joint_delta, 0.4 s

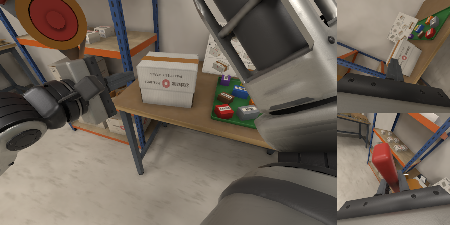R joints 130 2 -94 80 -118 99 47, 534 1 445, 87 -30 -40, 0 -80 60, 22. L joints 59 15 -60 116 41 -41 132, 405 -165 271, 34 -93 -12, -32 0 -95, 0. Torso joints 326. Base. Head -38 41. Camera 106 -52 427, 59 -46 -66, -62 -79 0

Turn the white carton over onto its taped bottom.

R501498499498499501496478 L501503500500504502498500 B484500489 E501500
